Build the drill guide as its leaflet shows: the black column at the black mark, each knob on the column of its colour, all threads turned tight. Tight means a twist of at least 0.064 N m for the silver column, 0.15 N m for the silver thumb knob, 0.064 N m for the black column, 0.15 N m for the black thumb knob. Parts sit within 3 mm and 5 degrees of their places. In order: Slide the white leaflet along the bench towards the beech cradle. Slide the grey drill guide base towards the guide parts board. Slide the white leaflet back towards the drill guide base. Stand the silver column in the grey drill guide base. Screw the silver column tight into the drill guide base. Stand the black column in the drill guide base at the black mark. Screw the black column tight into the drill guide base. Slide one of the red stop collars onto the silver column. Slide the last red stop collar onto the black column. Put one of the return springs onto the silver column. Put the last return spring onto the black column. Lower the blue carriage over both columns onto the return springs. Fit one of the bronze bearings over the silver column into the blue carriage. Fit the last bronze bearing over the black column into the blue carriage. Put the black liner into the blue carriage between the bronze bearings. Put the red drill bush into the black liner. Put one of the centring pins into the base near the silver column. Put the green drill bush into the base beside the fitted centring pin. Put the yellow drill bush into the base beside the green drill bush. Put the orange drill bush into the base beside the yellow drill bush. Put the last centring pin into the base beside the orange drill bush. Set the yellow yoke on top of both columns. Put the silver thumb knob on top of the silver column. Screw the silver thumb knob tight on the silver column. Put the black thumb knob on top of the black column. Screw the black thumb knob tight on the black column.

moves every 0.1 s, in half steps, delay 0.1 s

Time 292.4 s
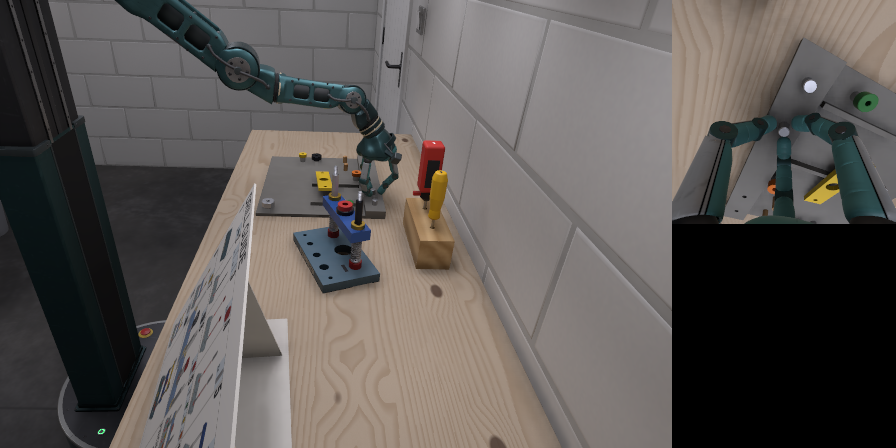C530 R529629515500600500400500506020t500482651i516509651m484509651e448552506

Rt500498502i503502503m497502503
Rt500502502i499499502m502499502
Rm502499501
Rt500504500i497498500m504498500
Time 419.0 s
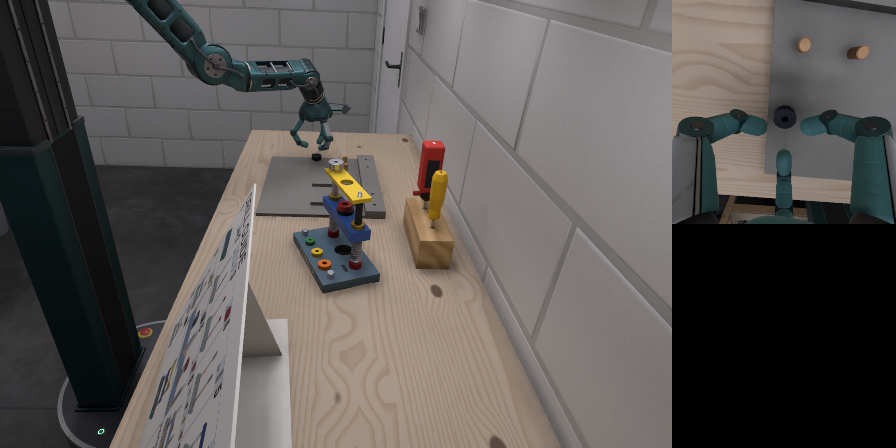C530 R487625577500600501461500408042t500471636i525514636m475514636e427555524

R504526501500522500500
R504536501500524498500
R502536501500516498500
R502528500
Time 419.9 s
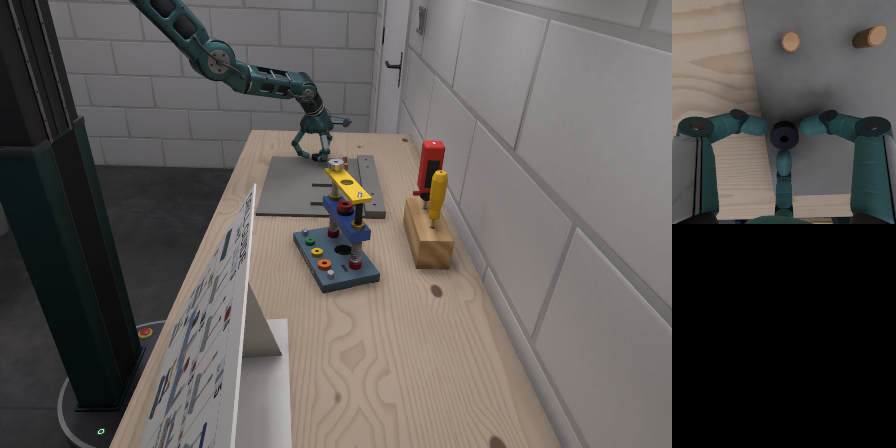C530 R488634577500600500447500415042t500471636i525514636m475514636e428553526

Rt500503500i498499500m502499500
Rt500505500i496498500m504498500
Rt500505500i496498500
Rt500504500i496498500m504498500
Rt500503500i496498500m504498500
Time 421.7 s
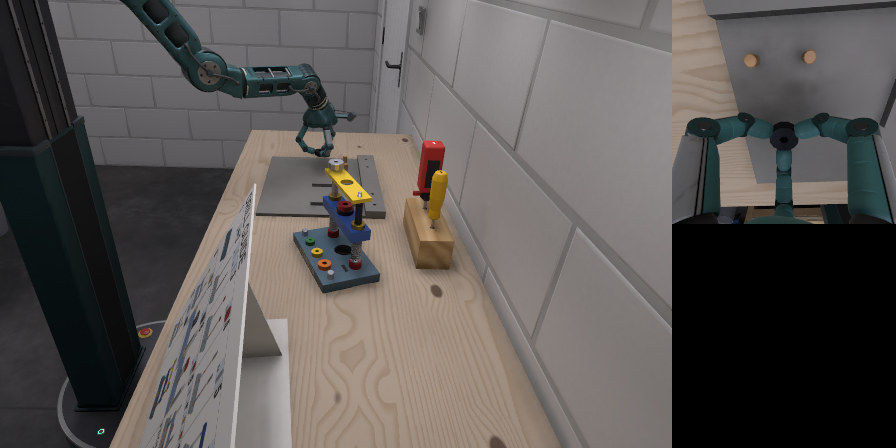C530 R493624561501600501447501415027t500478636i519511636m482510636e424559515

R529444397500498502500i492495495m507495495
R529446397t500504498
R530444394
R530444394
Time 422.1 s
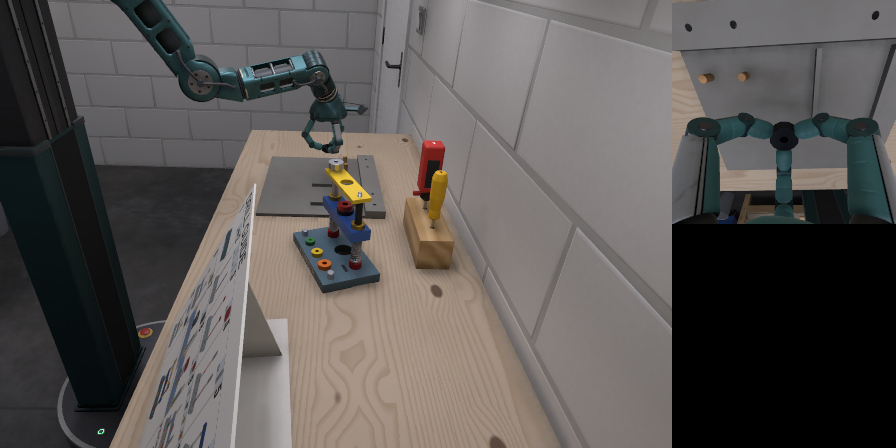C530 R499612539500600501448501414026t500478635i518511636m482510636e426560505

R530444394
R528446393
R526448393
R524450392500500502500i494496496m506496496
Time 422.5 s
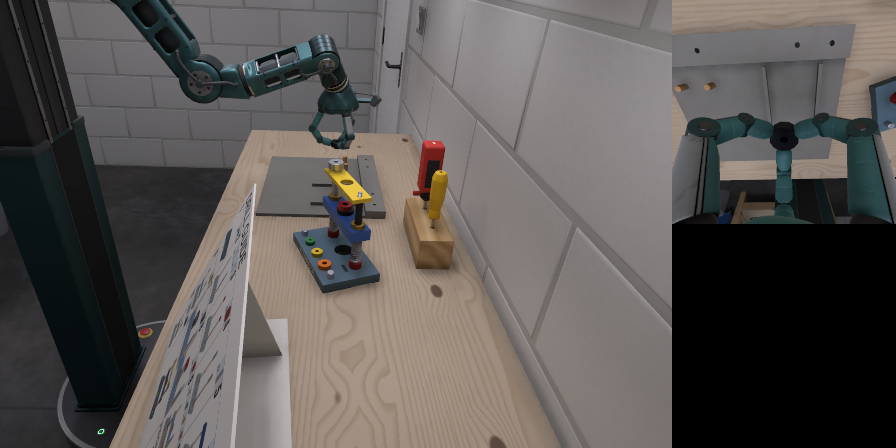C530 R504601518500600501448501414026t500478635i518511636m482510636e431558498

R523452390t500502499i495496497m505497497
R521458388i495496497
R516460387i495496497
R514462386i495496497
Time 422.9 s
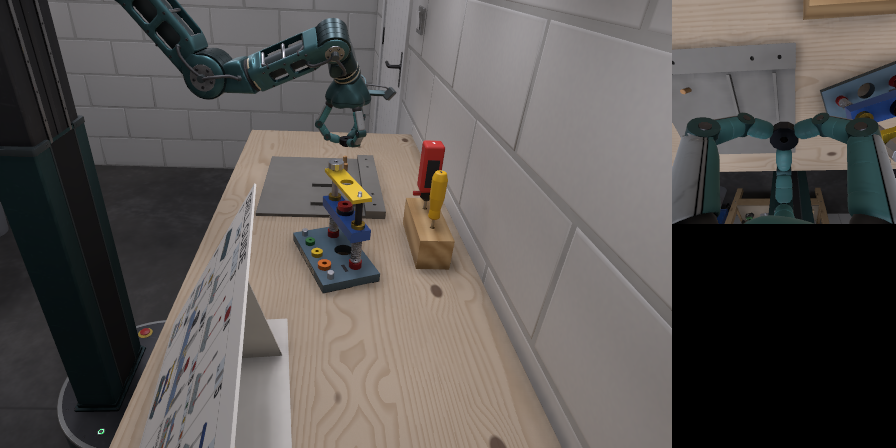C530 R510590491500600502448501414026t500478635i519511636m482510636e439551484

R512466384
R509470383
R509472381498500499500
R507474381
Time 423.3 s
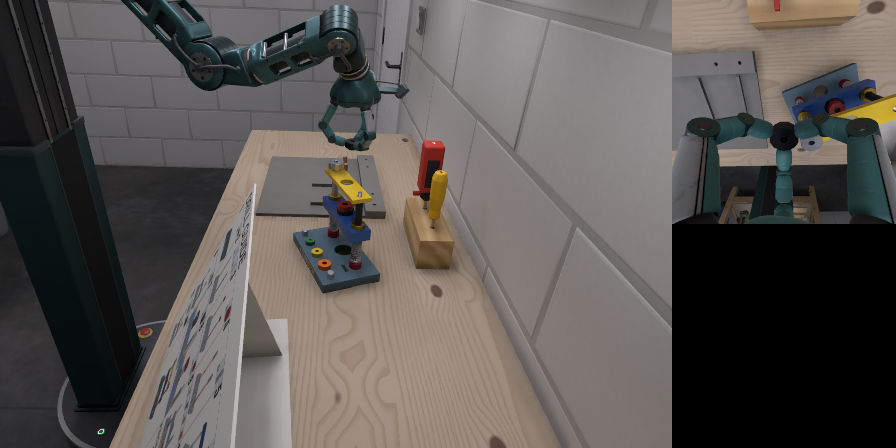C530 R512583466500600502448501414026t500478635i519511636m482510636e444542471

R503478384
R501482391498502500500
R498486404
R497490429
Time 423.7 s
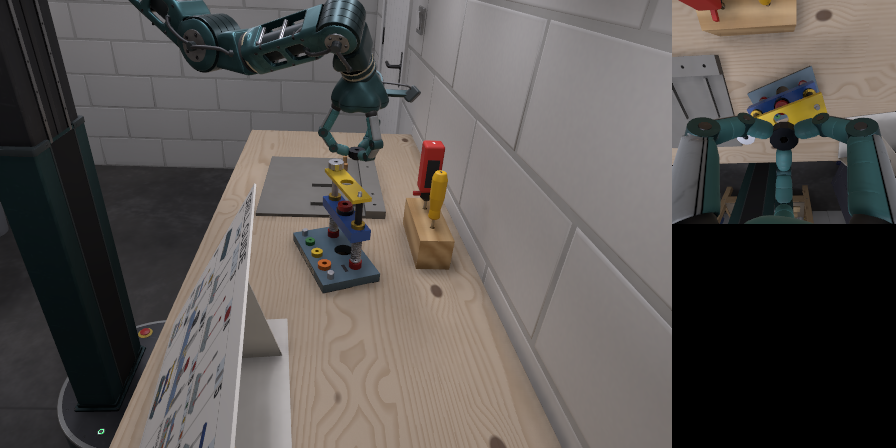C530 R513579444500600501448501415026t500478635i519511636m482510636e447532460

R498494455498500499500t500503499i494495496m506496496
R499498480i495496497m505496497
Ri495496497m505496497
Ri495496497m504496497
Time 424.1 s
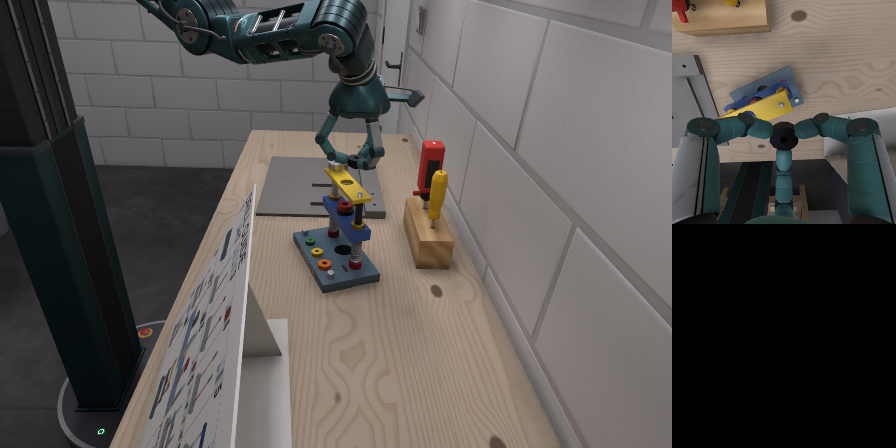C530 R512577433500600500448500415026t500478636i519511636m482510636e448525454

Ri495496497m505496497
Ri495496497m505496497
Ri495496497m505496497
R500504500i495496497m504496497
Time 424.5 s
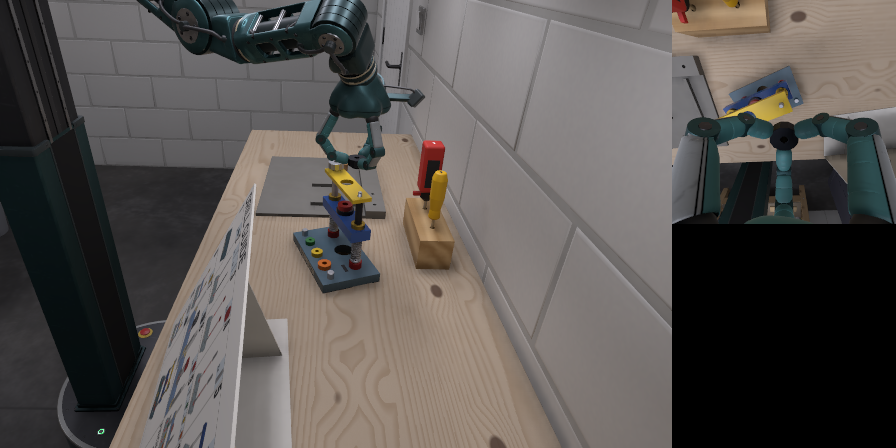C530 R512577433500600500448500415026t500478636i519511636m482510636e448525454

R500514500i495496497m504496497e502512500
R500524500i495496497m504496497e502526500
R500526500t500502499i495496497m505496497e502528500
R500514500i495495497m505496497e502516500
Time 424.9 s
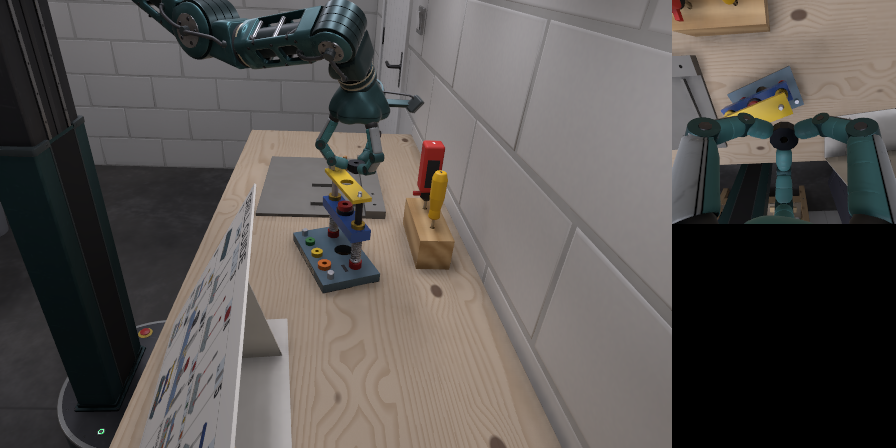C530 R512581433500600500448500415026t500478636i519511636m482510636e448528454

R500502500i495495497m504496497
Ri495495497m504496497
Ri495495497m504496497
Ri495495497m504496497
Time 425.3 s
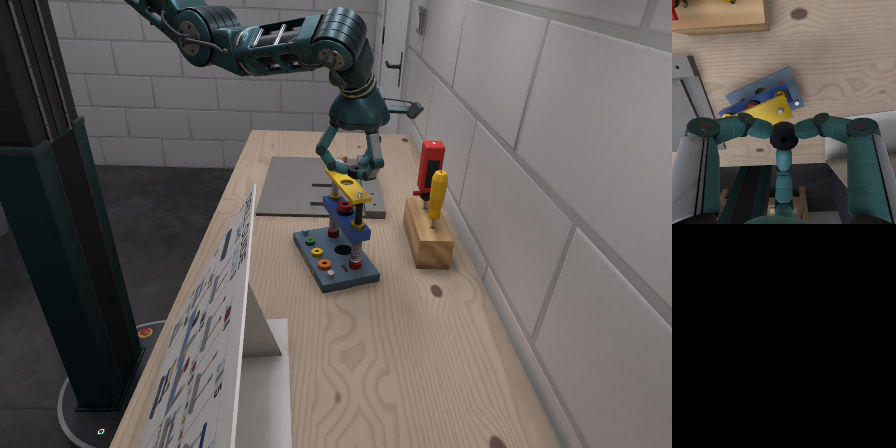C530 R512582433500600500448500415027t500478636i519511636m482510636e448530454

Ri495495497m504496497
R502504501i496495497m504496497
R502508501i496495497m504496497
R505508503i496495497m504496497
